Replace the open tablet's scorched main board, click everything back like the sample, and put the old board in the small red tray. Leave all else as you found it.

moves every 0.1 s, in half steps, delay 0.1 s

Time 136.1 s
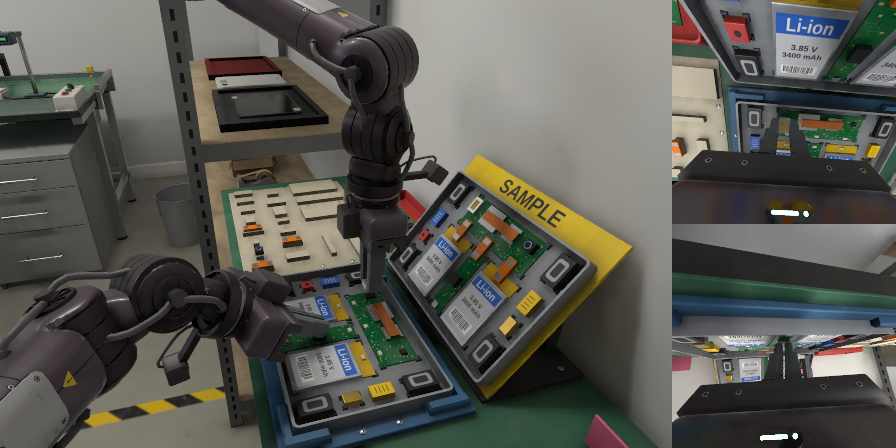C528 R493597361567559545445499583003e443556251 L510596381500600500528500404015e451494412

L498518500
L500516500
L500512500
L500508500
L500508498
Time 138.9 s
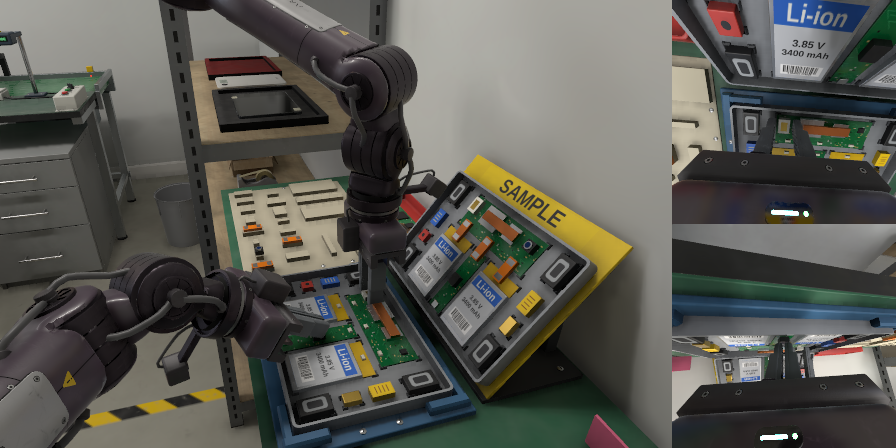C528 R493597361567559545445499583003e443556251 L510601381500600500528500404023e452497411

hold
L498498500
L498490500
L498478501
L490472506
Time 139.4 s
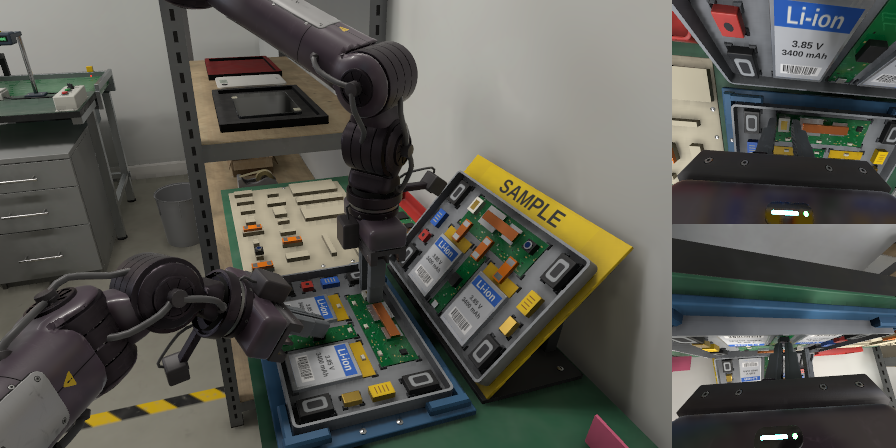C528 R493597361567559545445499583003e443556251 L510598381500600500528500404021e451495412

L478474513
L461480526
L446486537
L431492548
L422496553e442484562
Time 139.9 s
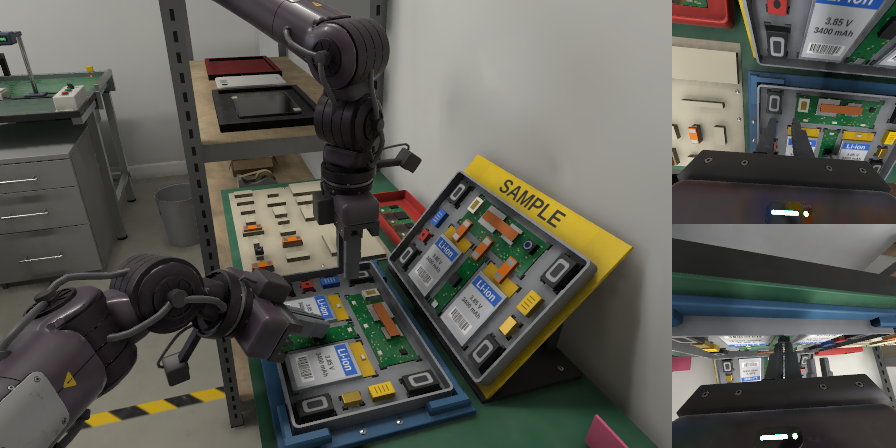C528 R493597361567559545445499583003e443556251 L498593389501600500528500404021e442492425

L417500556500500502500
L417500554
L422502553
L426502550
L434502544
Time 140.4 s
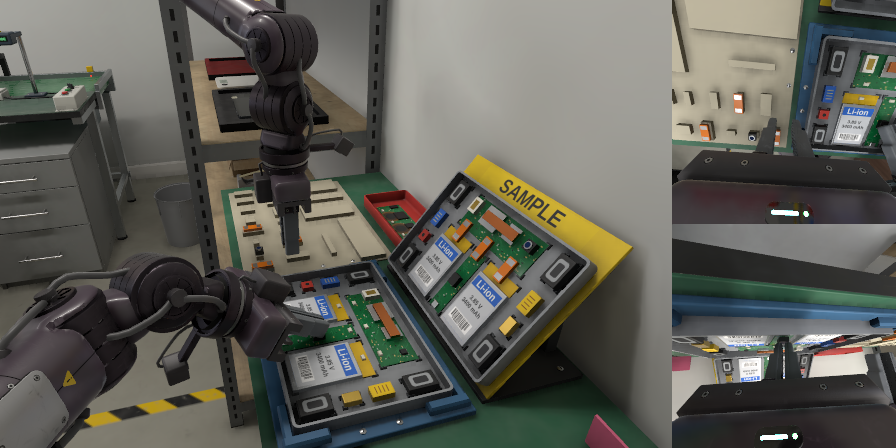C528 R493597361567559545445499583003e443556251 L476593404500600500528500404021e422489440

L447504535
L459508527
L471510518
L486512509
L495512503
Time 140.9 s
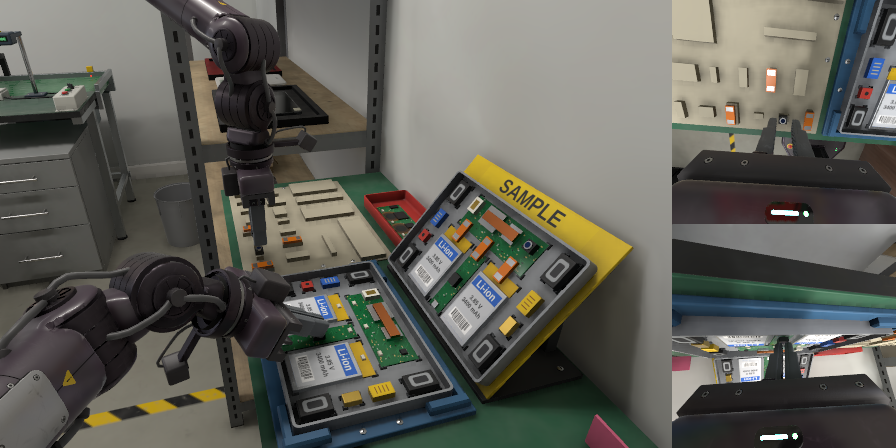C528 R493597361567559545445499583003e443556251 L466596411500600500528500404021e412489445

hold
hold
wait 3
L501498496
hold
hold
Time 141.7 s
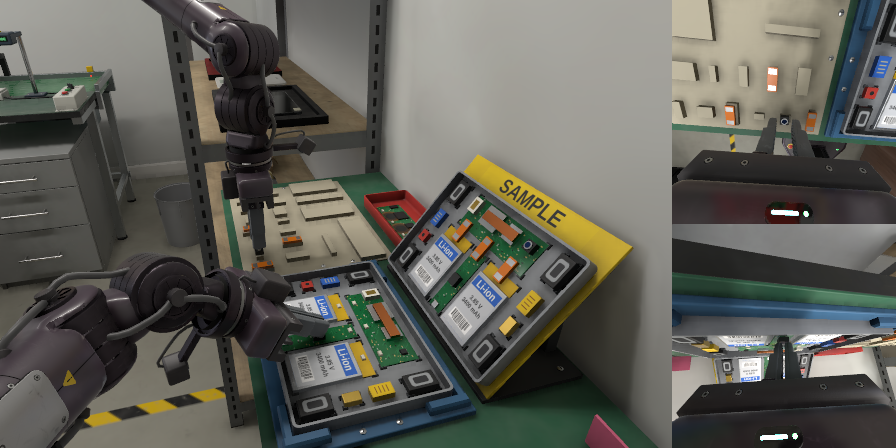C528 R493597361567559545445499583003e443556251 L466596411500600500528500404021e412490445

hold
L500510498
L500520498
L500520500
L498516500
L499510498
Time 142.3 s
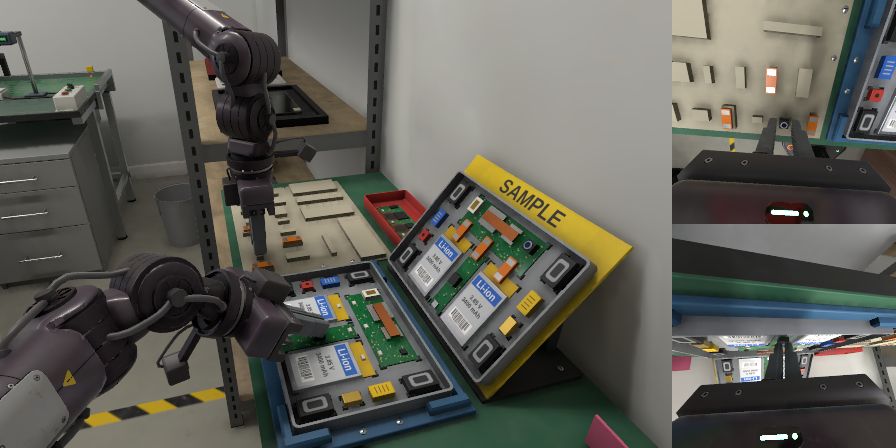C528 R493597361567559545445499583003e443556251 L466600411500600500528500404021e413491444

L500506498
hold
hold
L500498498500500500479
hold
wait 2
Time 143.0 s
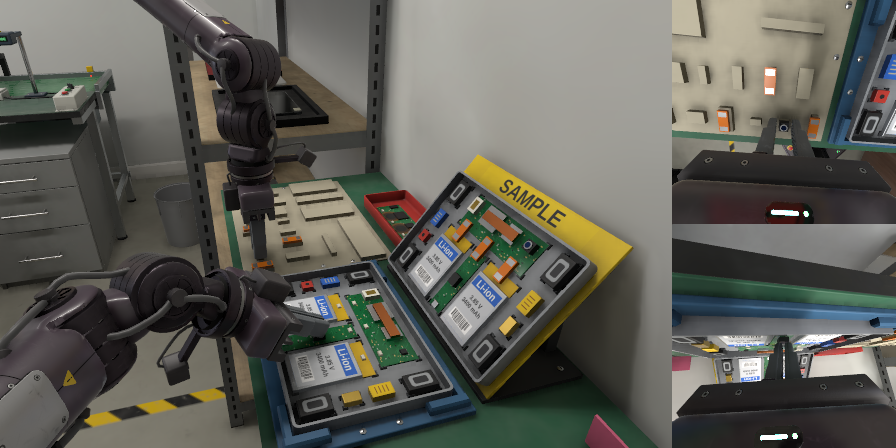C528 R493597361567559545445499583003e443556251 L466601411500600500528500404021e413492444

hold
hold
hold
hold
L500486500
L500474498
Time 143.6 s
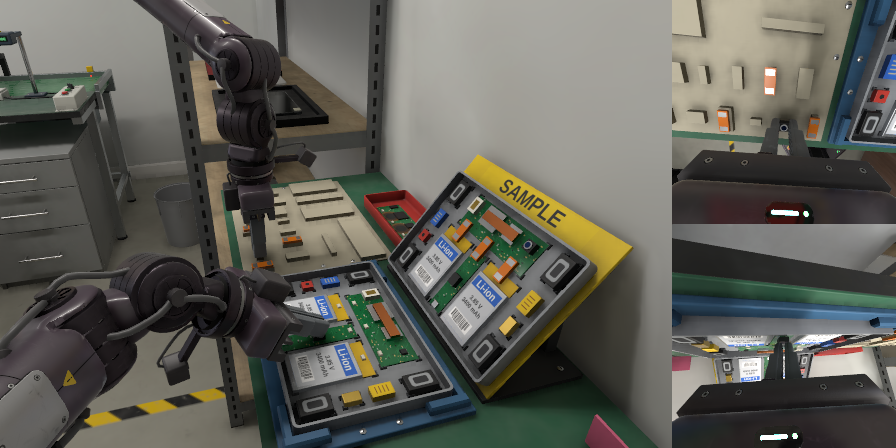C528 R493597361567559545445499583003e443556251 L466600411500600500528500404013e413491444

L511468490e509482498
L523470479
L545478465
L564486454
L579494445
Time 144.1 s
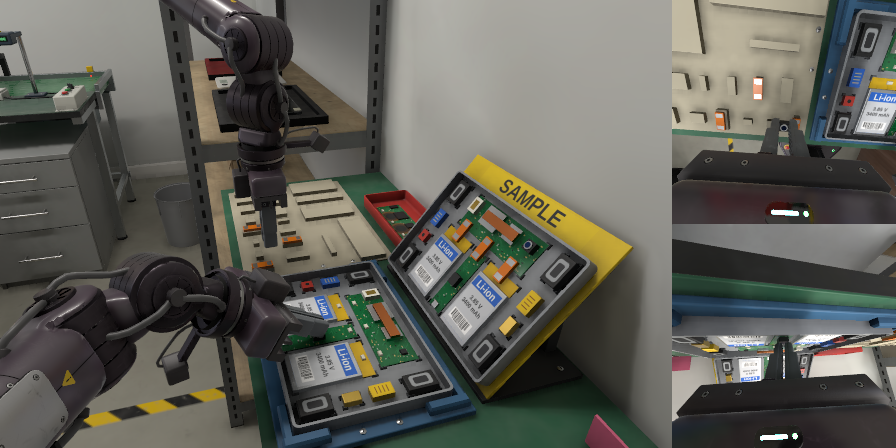C528 R493597361567559545445499583003e443556251 L475593404500600500528500404013e422489440

L589498437
L590498433
L587498434
L581498437
L572500439
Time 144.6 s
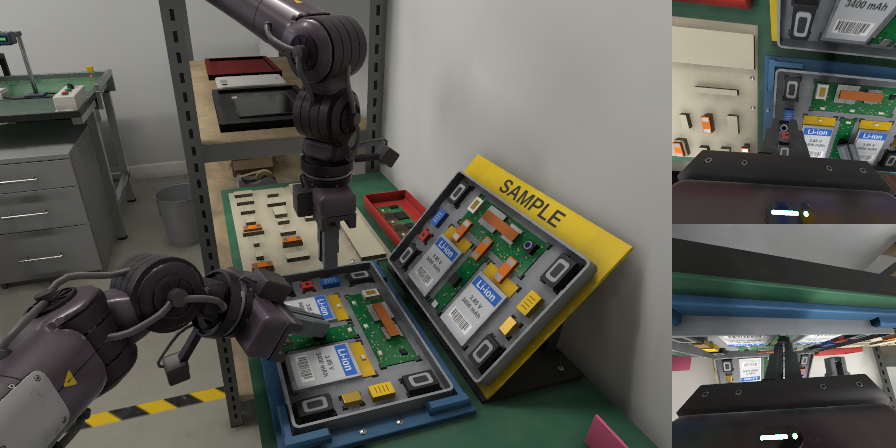C528 R493597361567559545445499583003e443556251 L499593387499600500528500404013e444492423

L562500437
L554500435
L545500431
L538500425e536504426
L530500423e532502425
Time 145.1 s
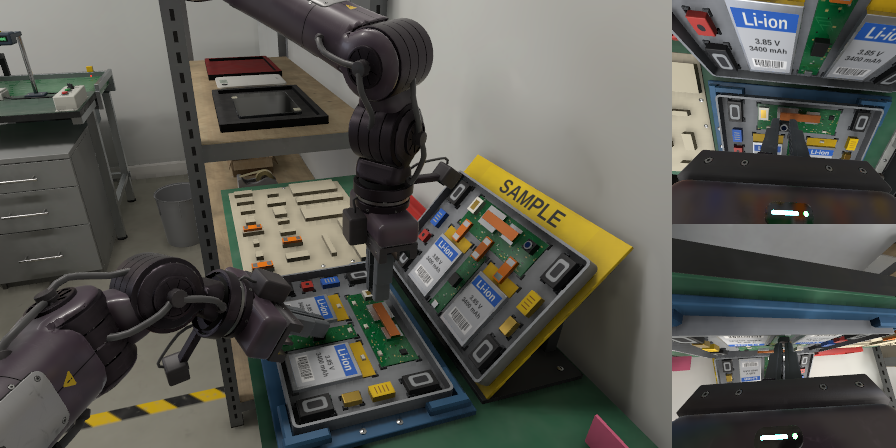C528 R493597361567559545445499583003e443556251 L513593368500600500528500404013e456494404

L525500428
L519504439
L513508454
L508510475
L504510493
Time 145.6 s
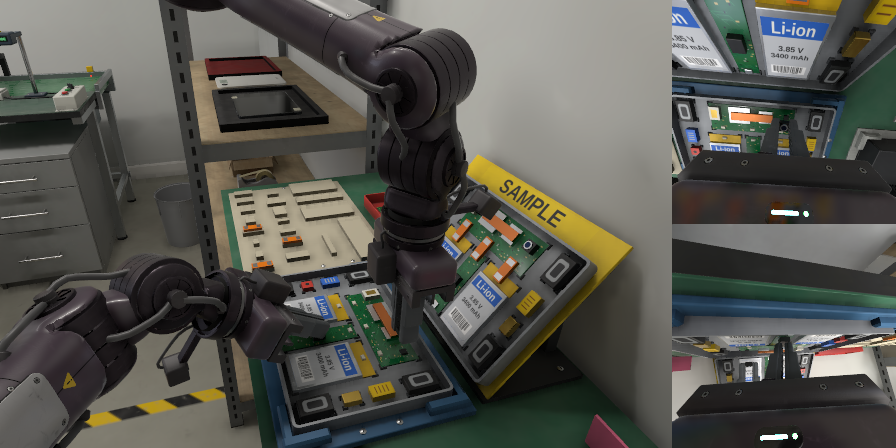C528 R493597361567559545445499583003e443556251 L518595353500600500528500404013e461496389

L500508500
hold
hold
hold
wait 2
L497500503
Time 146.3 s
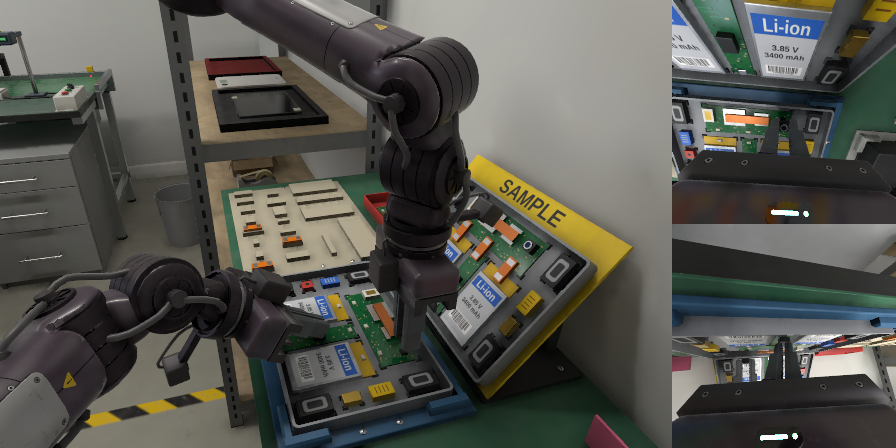C528 R493597361567559545445499583003e443556251 L518596353500600500528500404013e461497388

hold
hold
hold
L500508502
L500518502
L498520501
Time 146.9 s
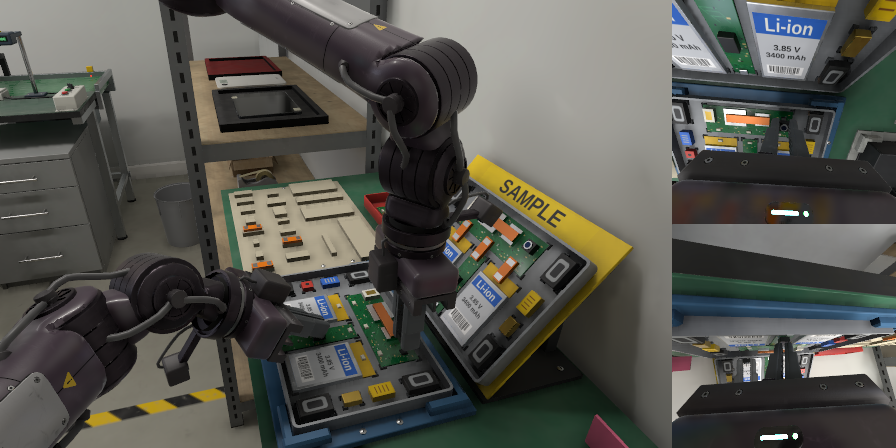C528 R493597361567559545445499583003e443556251 L518597354500600500528500404013e460498388

L498514500
L500508500
L500506502
L498510501
L498516501
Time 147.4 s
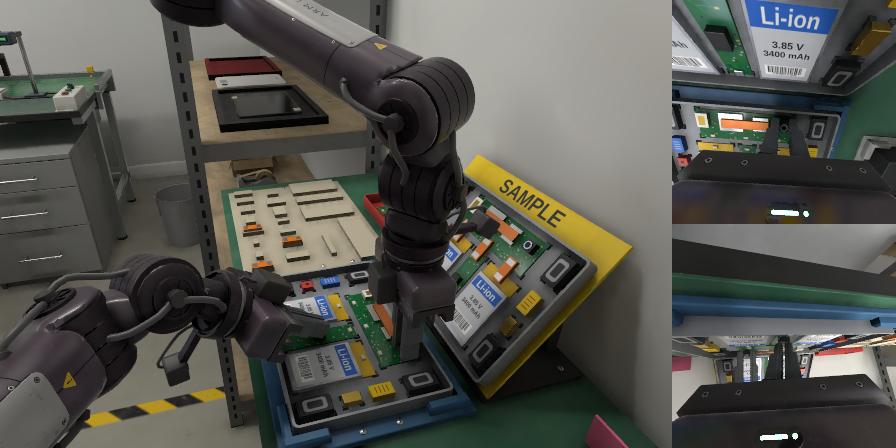C528 R493597361567559545445499583003e443556251 L518600354500600500528500404013e460500387

L498522501
L498528501
L498532501
L498534501
hold
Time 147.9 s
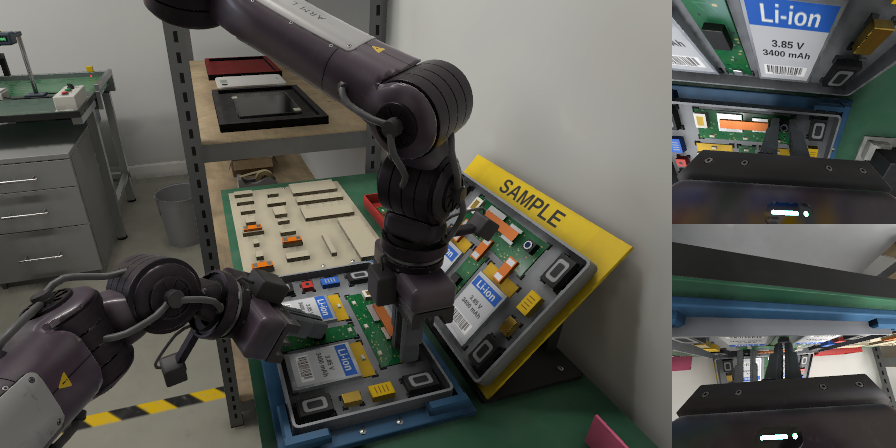C528 R493597361567559545445499583003e443556251 L518601353500600500528500404013e460500386

hold
L498524501
L498512501
L498504501
L498498501
hold
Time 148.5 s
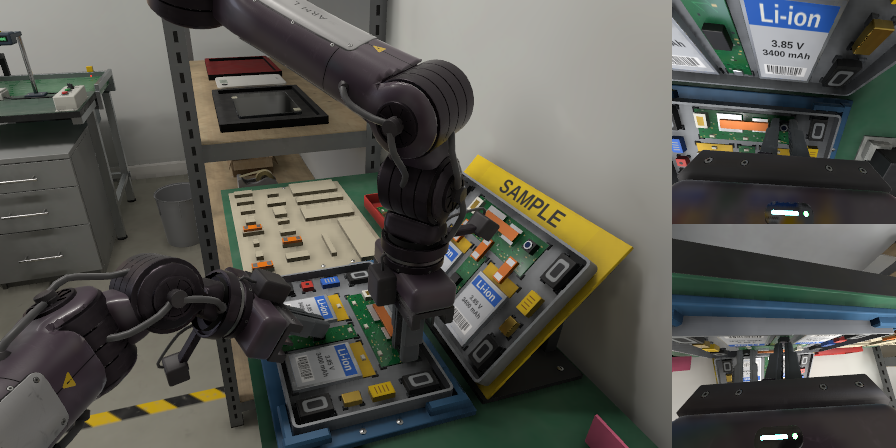C528 R493597361567559545445499583003e443556251 L518601353500600500528500404013e460500387

L498496501
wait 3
L498498501
L498500501500500500510
L498500501500500500507
hold
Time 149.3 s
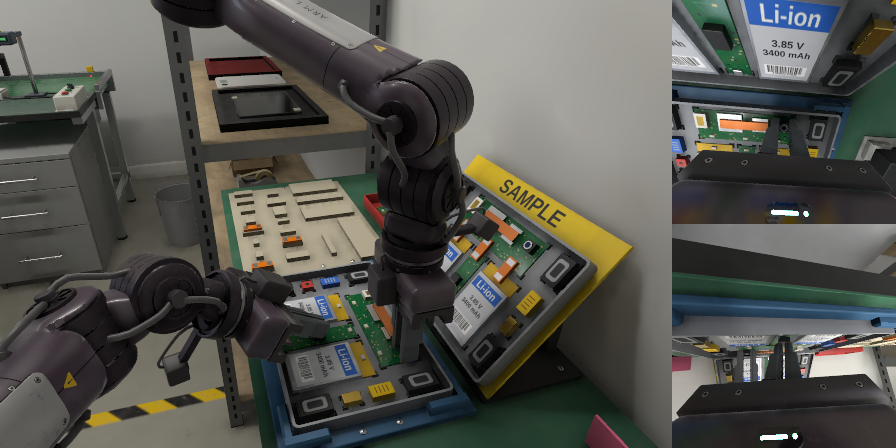C528 R493597361567559545445499583003e443556251 L518601353500600500528500404013e460500388

hold
L500498500
L500486500
L497474503
L494472517
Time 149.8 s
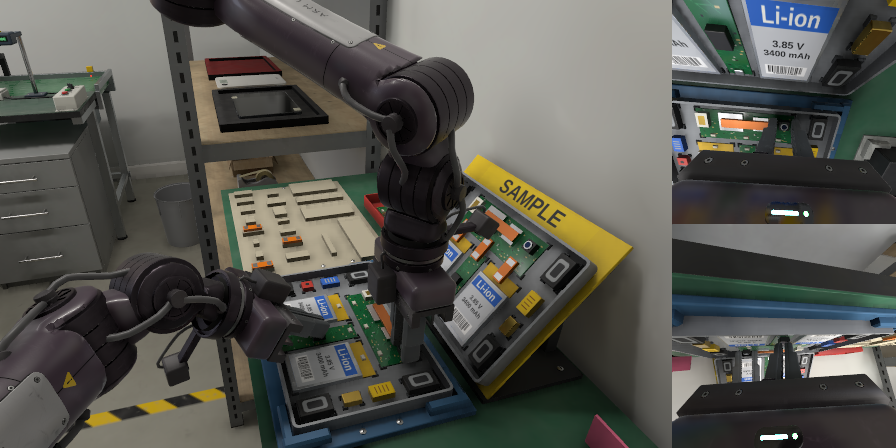C528 R493597361567559545445499583003e443556251 L518598353500600500528500404020e460498389

L488474534500500500503
L480480557
L473488578
L466496591
L458500593
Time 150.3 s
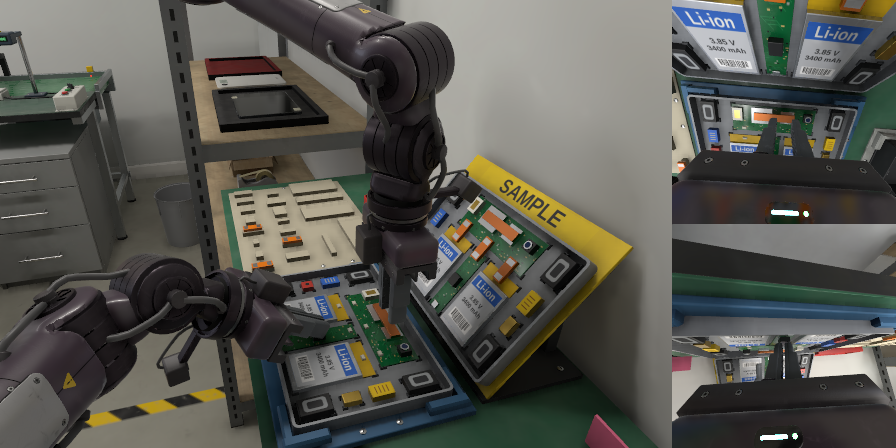C528 R493597361567559545445499583003e443556251 L513593368500600500528500404022e455494406

L450500589
L443500585
L435500583e444484573
L427500582
L423500581
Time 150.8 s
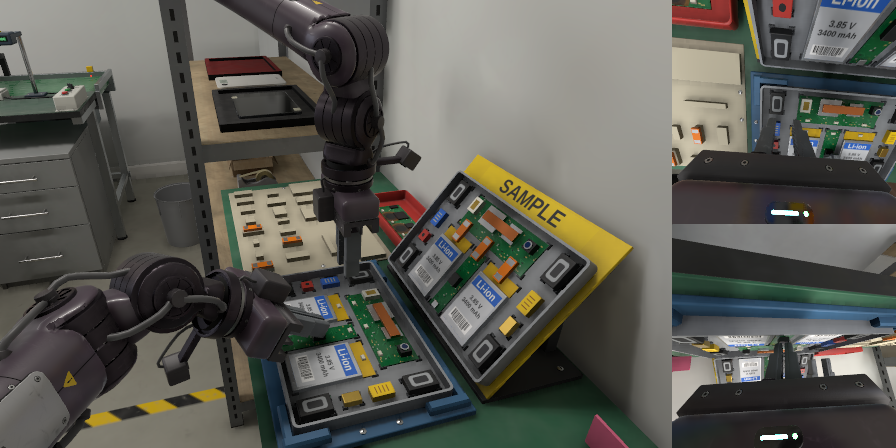C528 R493597361567559545445499583003e443556251 L498593392500600500528500404023e439490428

L422500580
L422500580
L422502578
L424500577
L427500575
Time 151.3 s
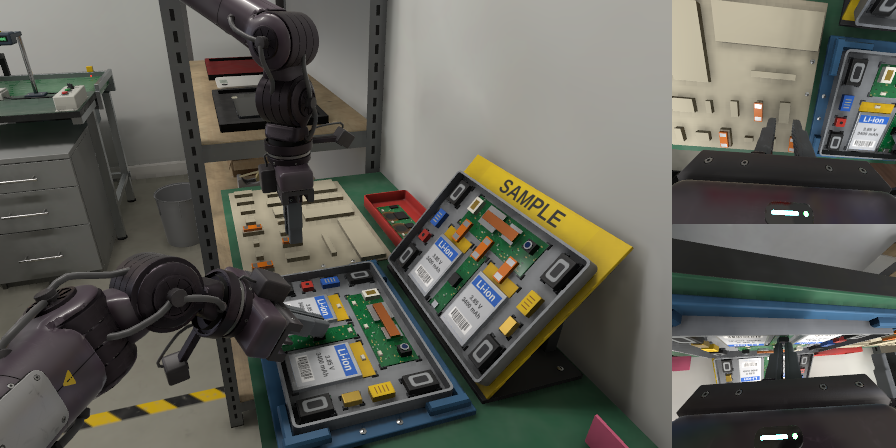C528 R493597361567559545445499583003e443556251 L476593414500600500528500404023e415488443

L435502567
L445502557e441492517
L456506545
L468510531
L481512518
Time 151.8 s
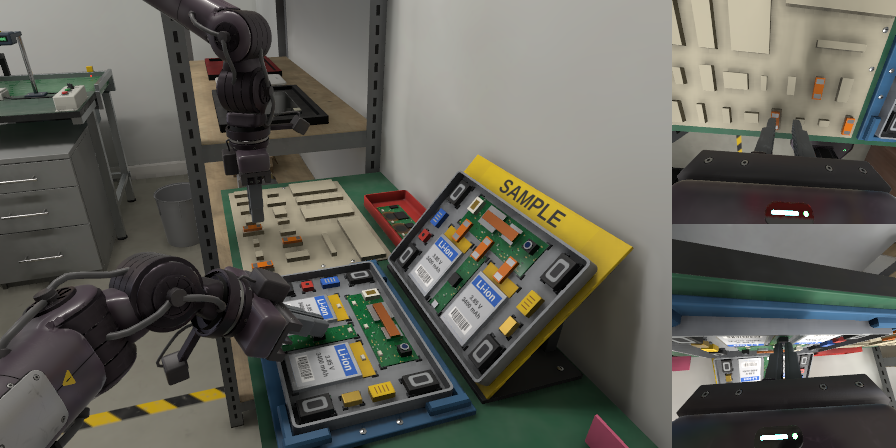C528 R493597361567559545445499583003e443556251 L461594430500600500528500404023e399487448

L492512506
L500508500
hold
hold
hold
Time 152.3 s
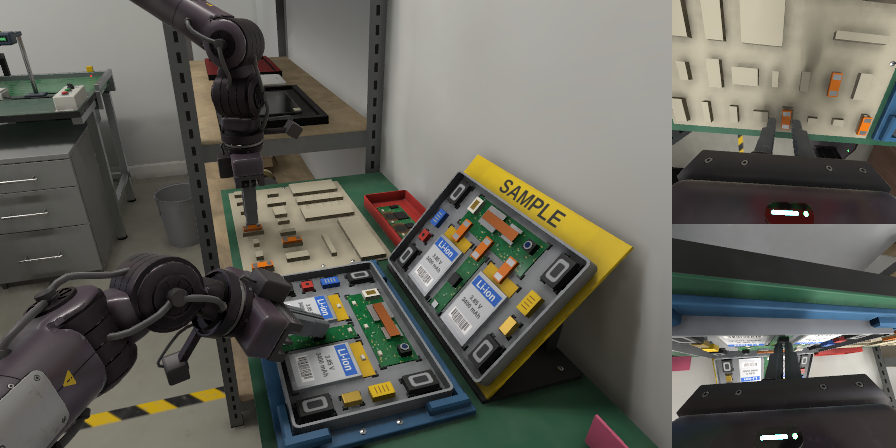C528 R493597361567559545445499583003e443556251 L459597432500600500528500404023e399488448

hold
hold
L501498496
L501498494
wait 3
L500510500
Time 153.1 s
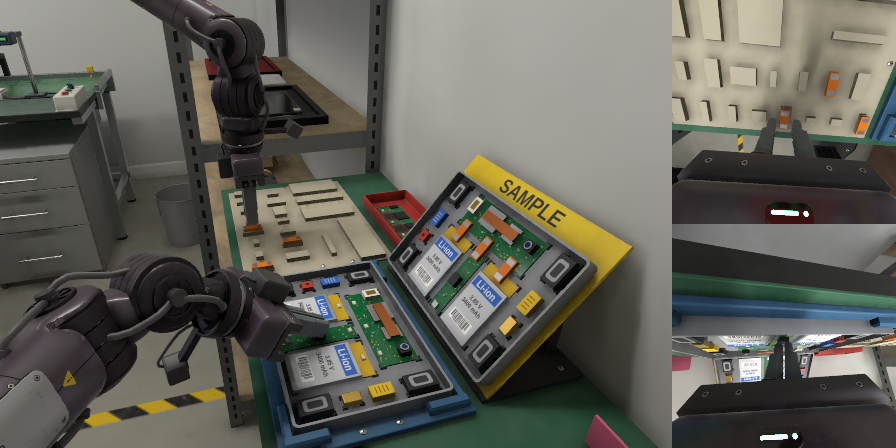C528 R493597361567559545445499583003e443556251 L459596431500600500528500404023e399488448

L500518500
L500520498
L499516498
L500510500
L500504500
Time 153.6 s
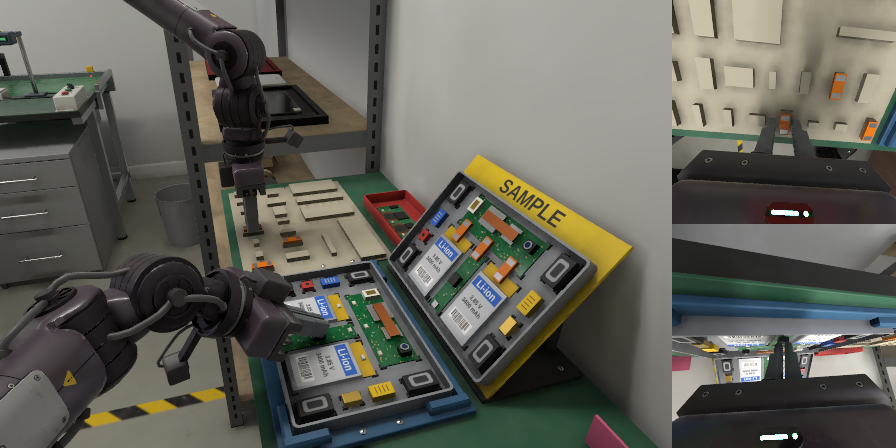C528 R493597361567559545445499583003e443556251 L460601432500600500528500404023e401489447

L499502498
L499500498500500500477
L500500498
hold
hold
hold
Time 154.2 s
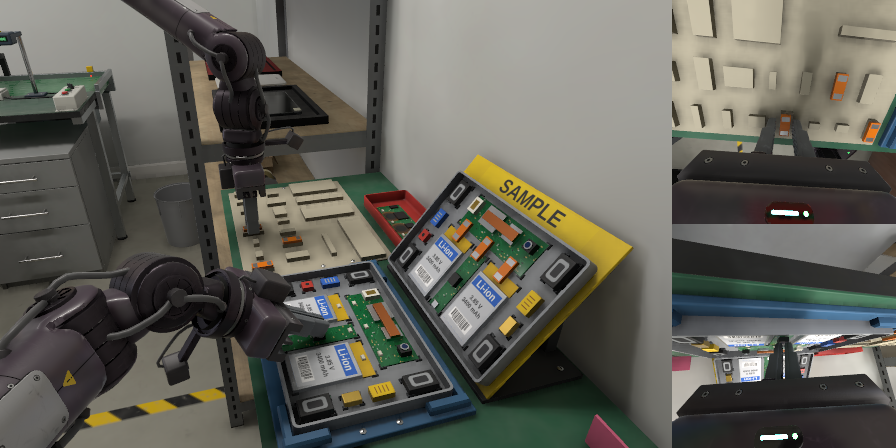C528 R493597361567559545445499583003e443556251 L460601432500600500528500404016e401489447

hold
hold
hold
L500486498
L501474496
L507468489
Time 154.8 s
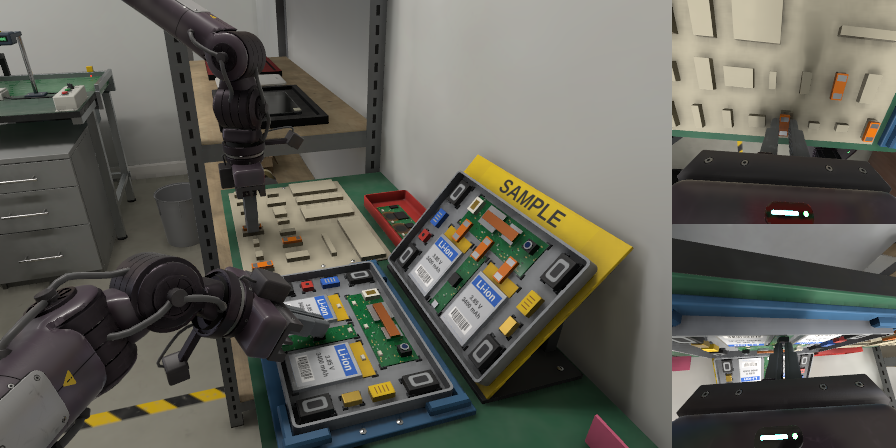C528 R493597361567559545445499583003e443556251 L460599432500600500528500404013e400489448

L515470481
L528478461
L540484446
L553492430e574496481
L560496420
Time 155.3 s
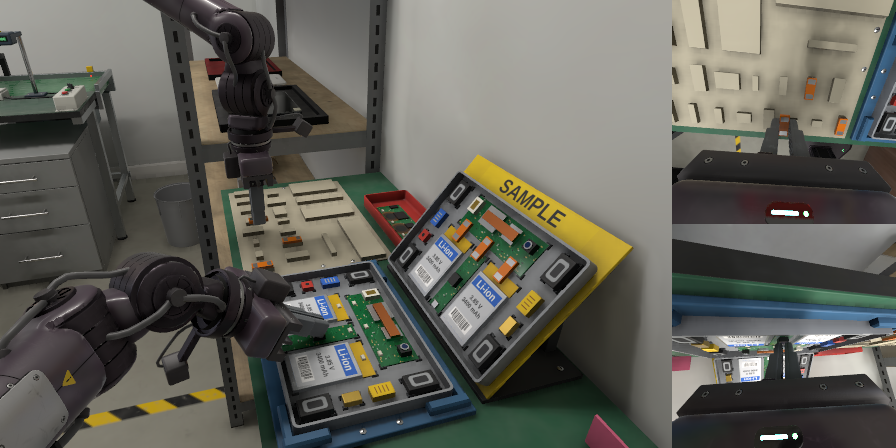C528 R493597361567559545445499583003e443556251 L467593422500600500528500404013e410487445

L563498414
L563500414
L563500414
L563498414
L563500416
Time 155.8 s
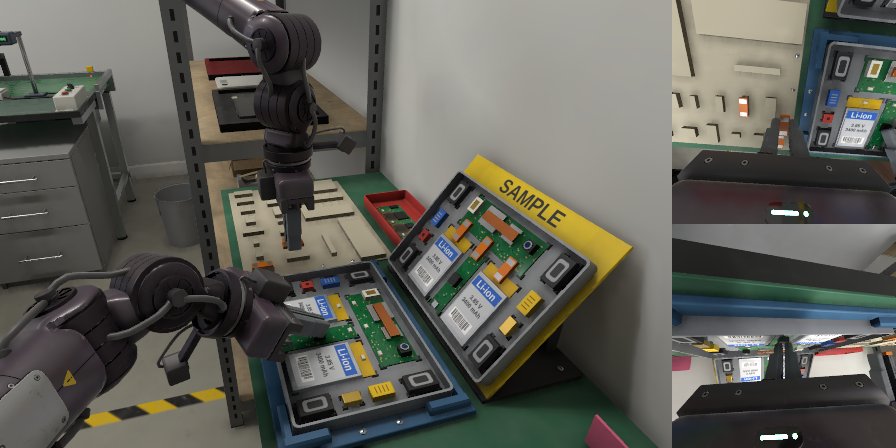C528 R493597361567559545445499583003e443556251 L484593399500600500528500404013e432490434

L560500420
L552500428e559504442
L543502440
L535504455
L526508467
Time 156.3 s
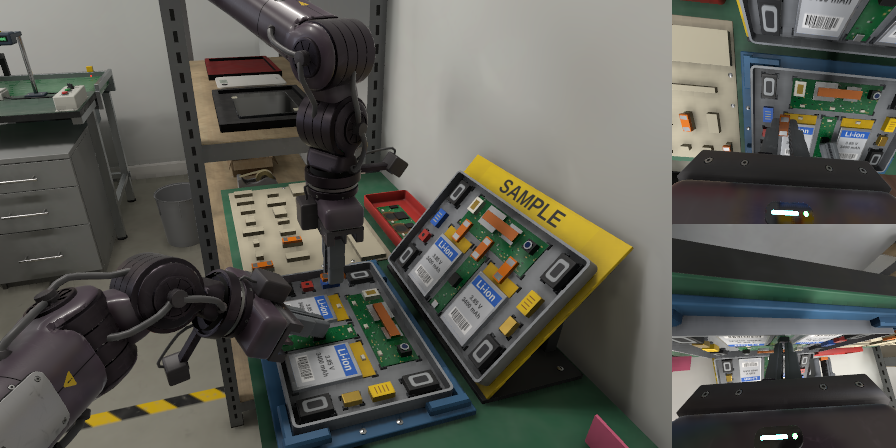C528 R493597361567559545445499583003e443556251 L499594379500600500528500404013e447492419

L515510481
L504510493
L500508500
hold
hold
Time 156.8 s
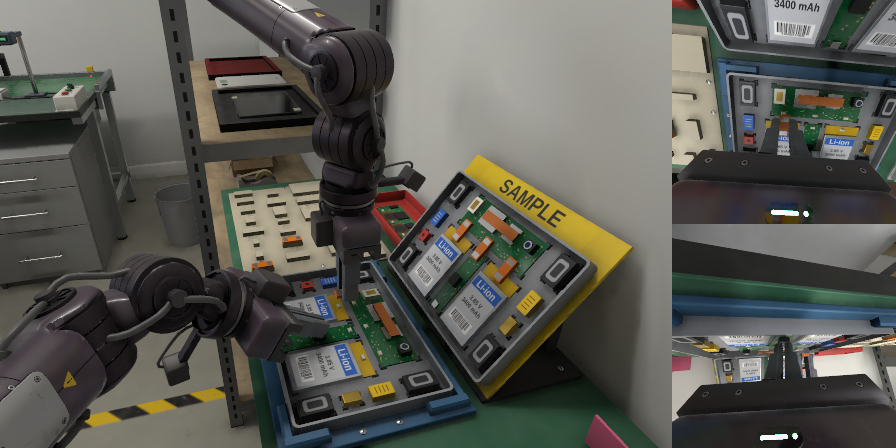C528 R493597361567559545445499583003e443556251 L501596376500600500528500404013e449494416

hold
hold
hold
L498500501
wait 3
L500510500
L500518500
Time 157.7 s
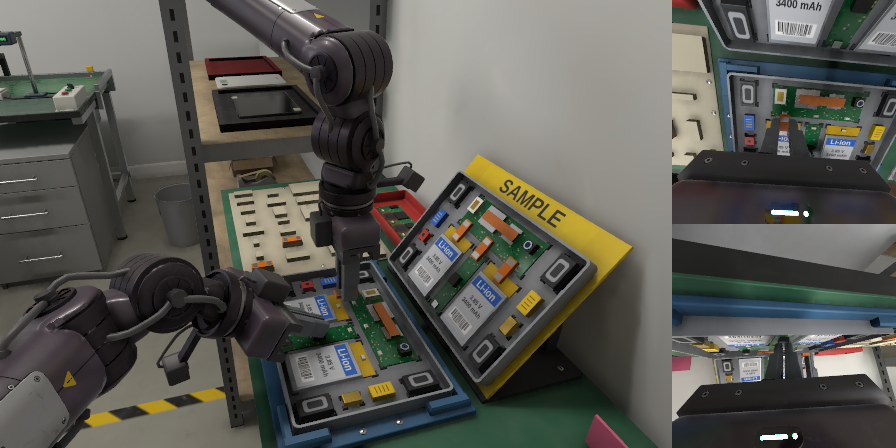C528 R493597361567559545445499583003e443556251 L501596376500600500528500404013e449494416

L498518500
L500512500
L500510500
L500508500
L500512500
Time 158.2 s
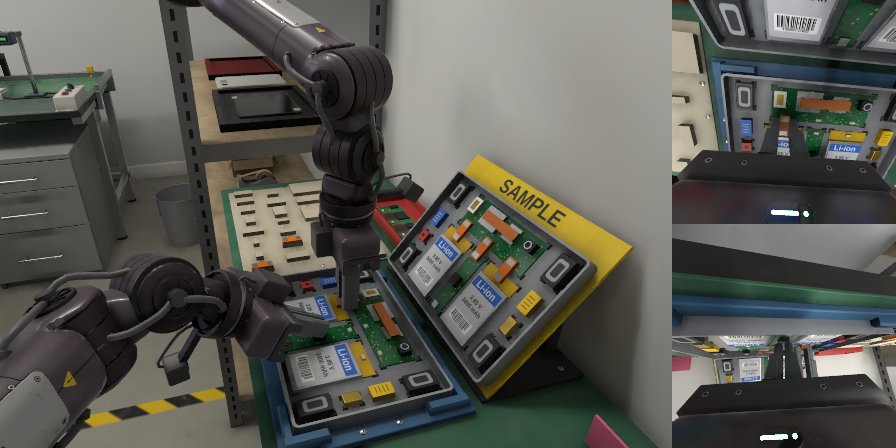C528 R493597361567559545445499583003e443556251 L501600376500600500528500404013e449496415

L500518500
L498526500
L498532501
L498536501
L498538501
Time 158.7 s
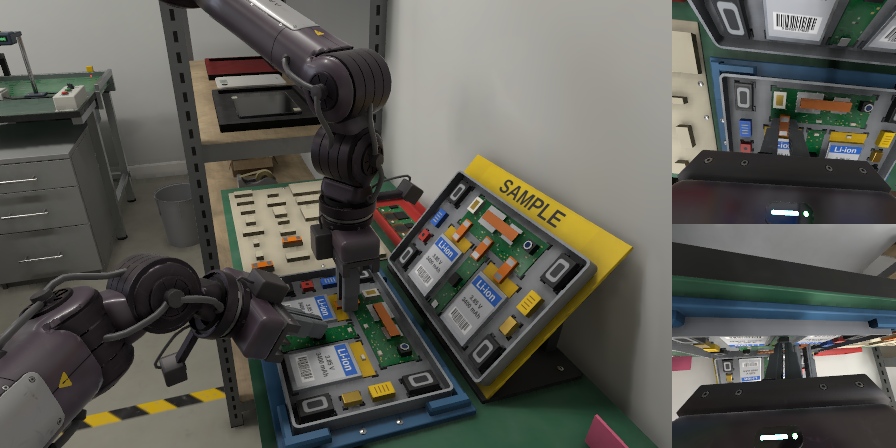C528 R493597361567559545445499583003e443556251 L501601376501600500528500404013e450497414

L498538501
L498536501
L498526501
L498514501
L498506501
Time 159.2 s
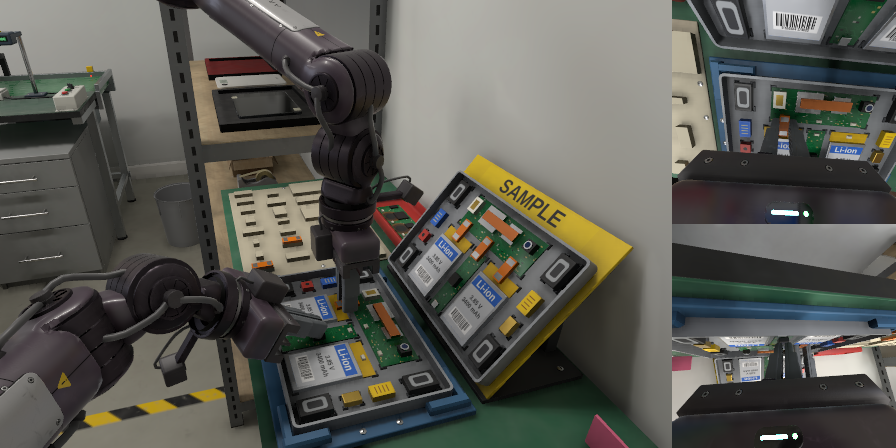C528 R493597361567559545445499583003e443556251 L501601376500600500528500404013e450497415

L498498501
L498496500
hold
hold
hold
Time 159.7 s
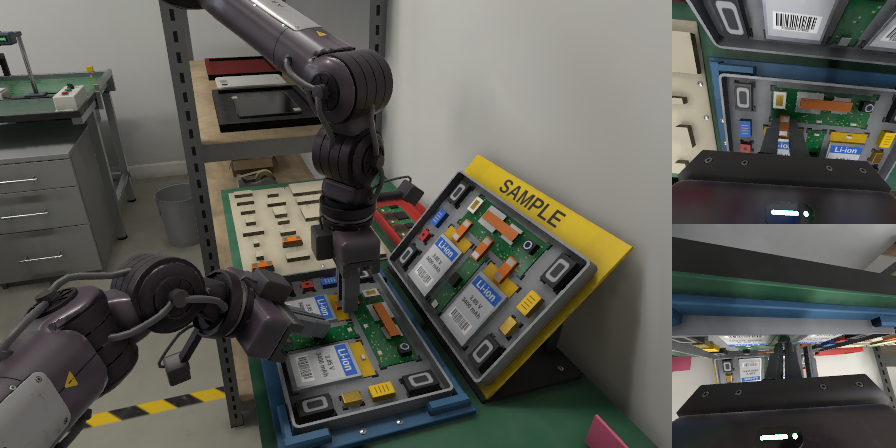C528 R493597361567559545445499583003e443556251 L501601376500600500528500404013e449496415

hold
L498498500
L498500500500500500510
L498500500500500500508
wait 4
L500498502
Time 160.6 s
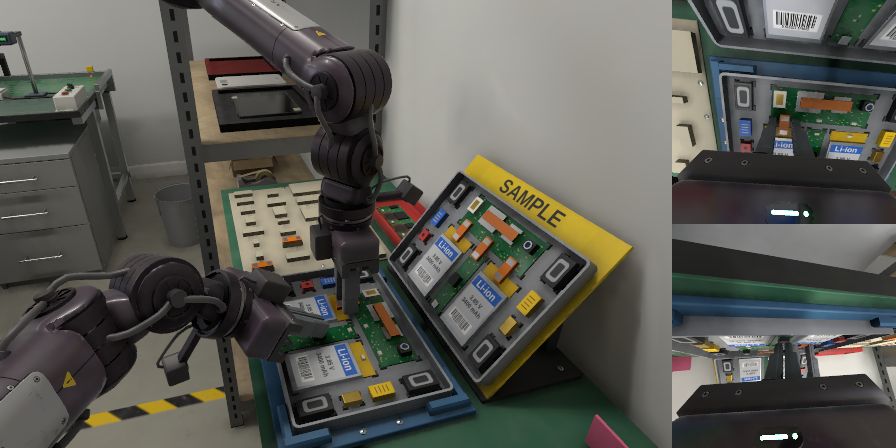C528 R493597361567559545445499583003e443556251 L501601376500600500528500404021e449496415

L500488502
L500476502
L493472511
L485472527
L476478550
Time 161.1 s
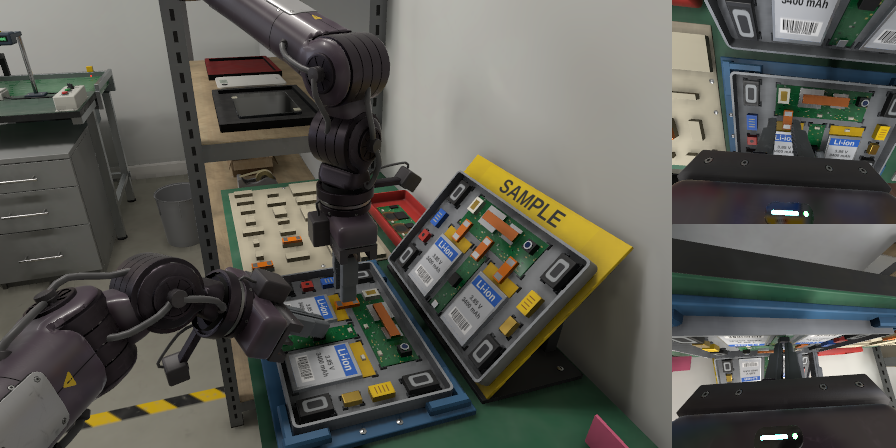C528 R493597361567559545445499583003e443556251 L500595379500600500528500404021e447493419

L466486568
L456494584e445482557
L451500593e444482555
L451500595
L452500591
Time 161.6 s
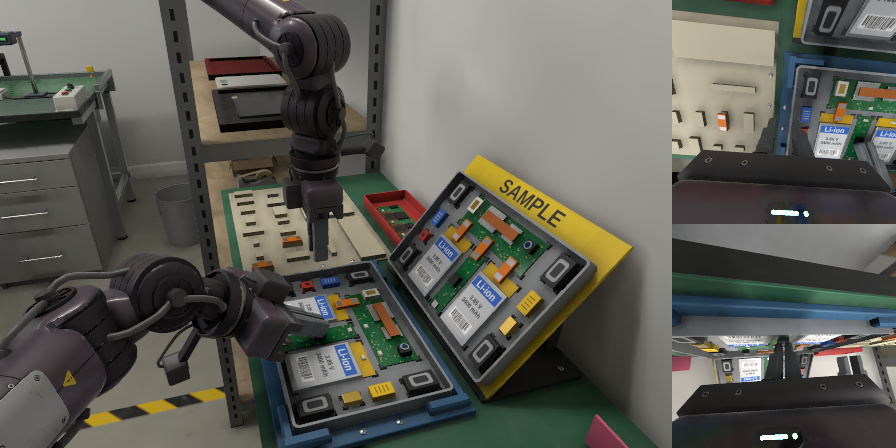C528 R493597361567559545445499583003e443556251 L488593402500600500528500404021e432489434

L458500581
L463504569
L473508555
L481510539
L489512520
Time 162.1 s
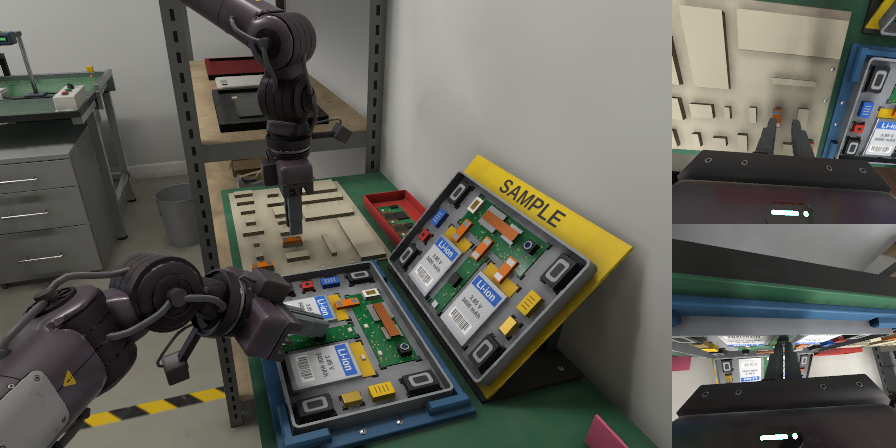C528 R493597361567559545445499583003e443556251 L479595420500600500528500404021e419488442

L497512505
L500508500
L500502498
hold
hold
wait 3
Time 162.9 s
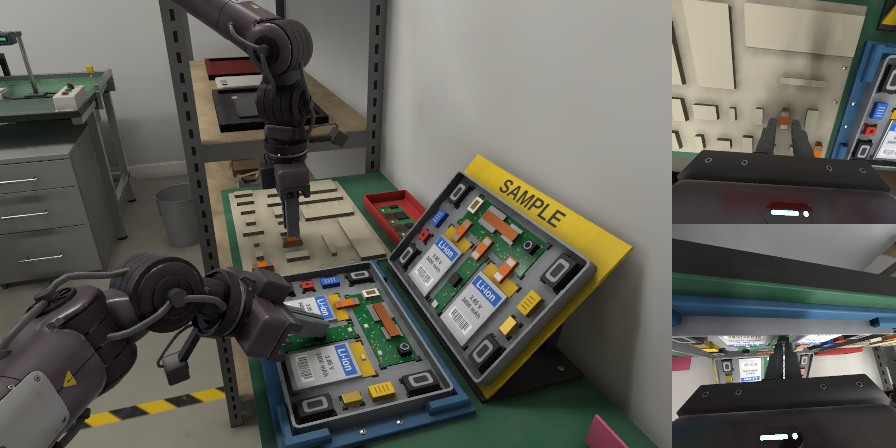C528 R493597361567559545445499583003e443556251 L478597421500600500528500404021e419489442

L501498496
hold
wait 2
L500510500
L500518500
L500520498
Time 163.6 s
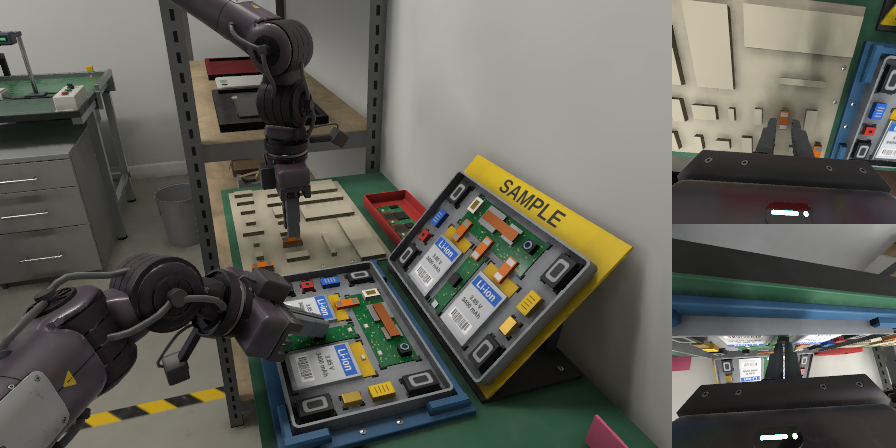C528 R493597361567559545445499583003e443556251 L478598421500600500528500404021e419490442

L500516498
L500510498
L500506498
hold
hold
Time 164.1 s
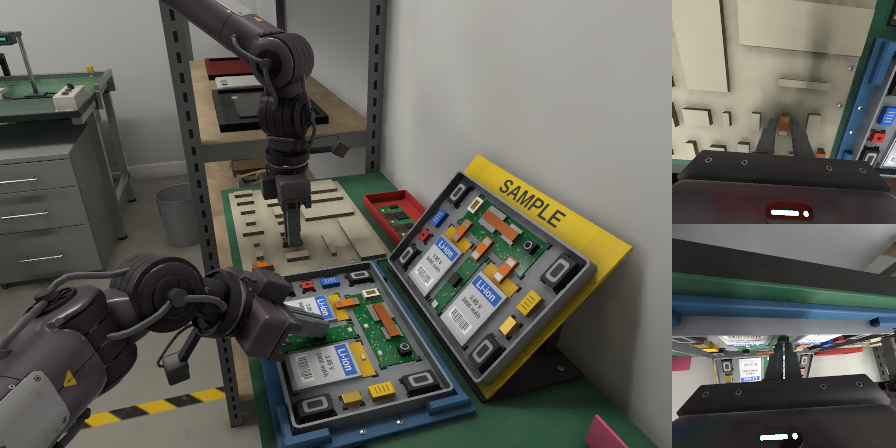C528 R493597361567559545445499583003e443556251 L479601421500600500528500404021e420491441

L498498500500500500479
hold
hold
L500500498
hold
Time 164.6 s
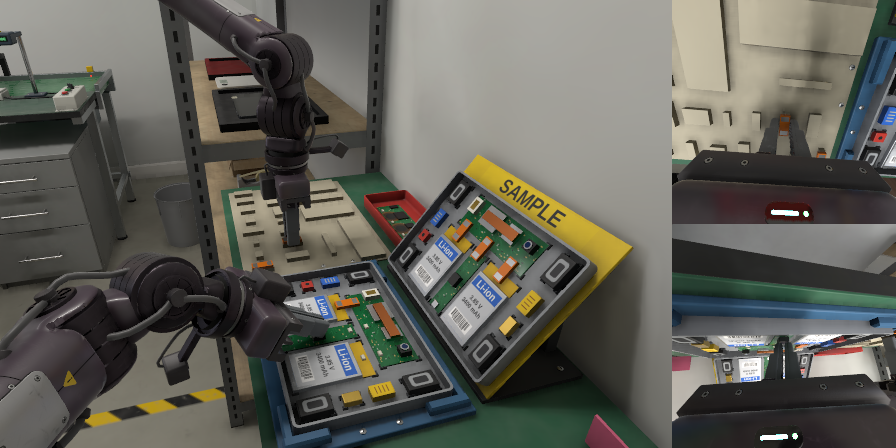C528 R493597361567559545445499583003e443556251 L478601421500600500528500404013e420491441

hold
L500500498
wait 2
L500486498
L501474496
L505468487
L513470472
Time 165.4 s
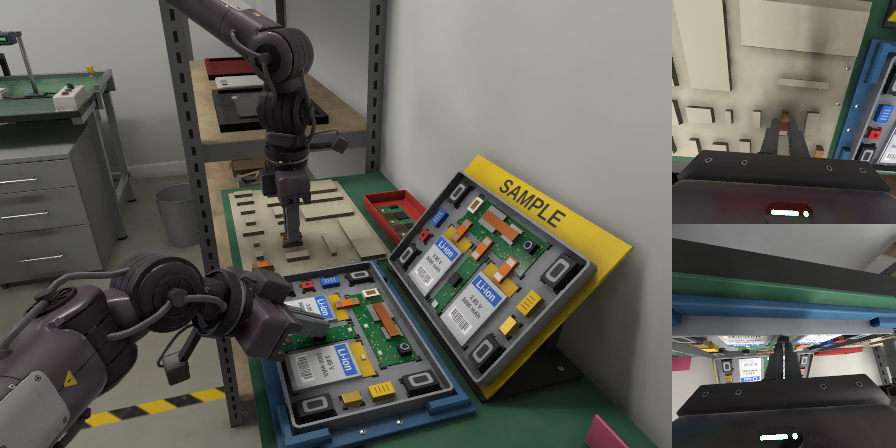C528 R493597361567559545445499583003e443556251 L479598420500600500528500404013e419490442

L524478450e537490482
L534486432
L543492415
L545498406
L548498400
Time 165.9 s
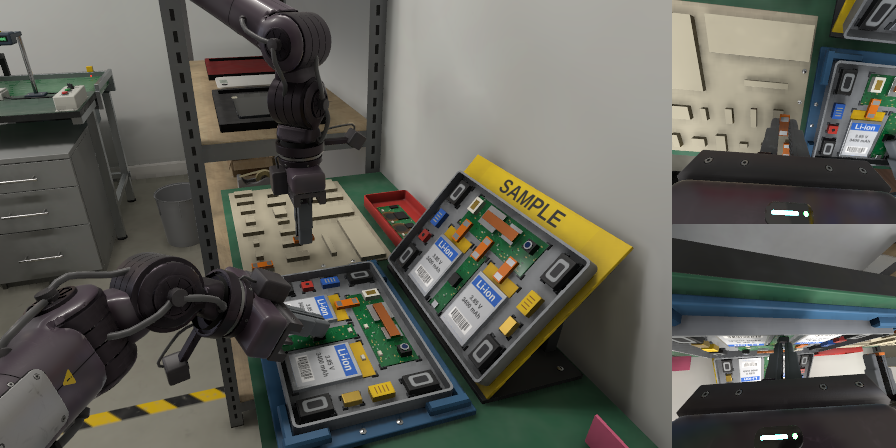C528 R493597361567559545445499583003e443555251 L487593403500600500528500404013e433489434

L549500398
L548500400
L543500403e559506432
L537498414
L532498427
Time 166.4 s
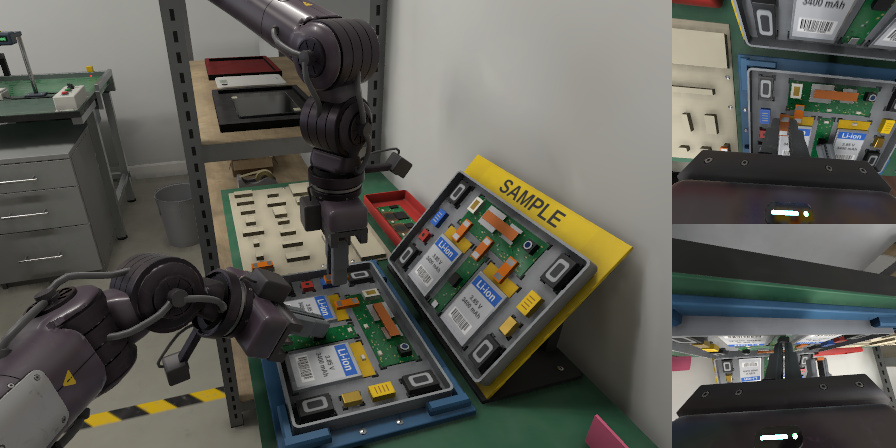C528 R493597361567559545445499583003e443556251 L500593376500600500528500404013e449492416

L522504441
L517508455
L510510476
L504512493
L500510500
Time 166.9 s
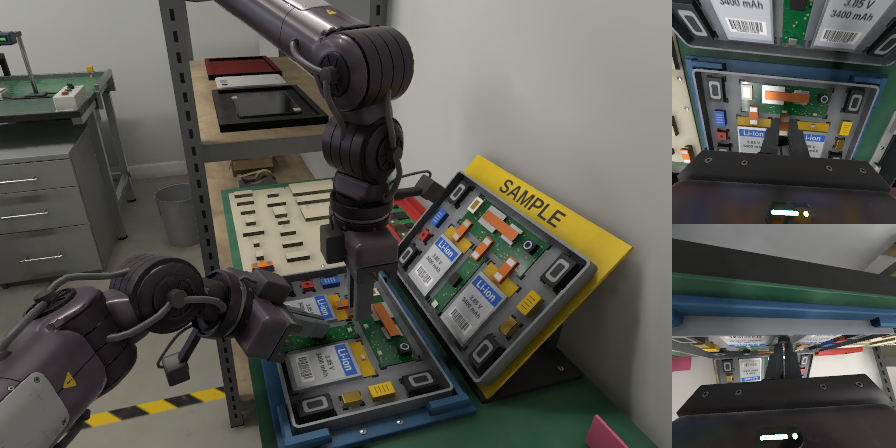C528 R493597361567559545445499583003e443556251 L505595364500600500528500404013e454495407

hold
hold
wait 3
L498500501
hold
L500500502
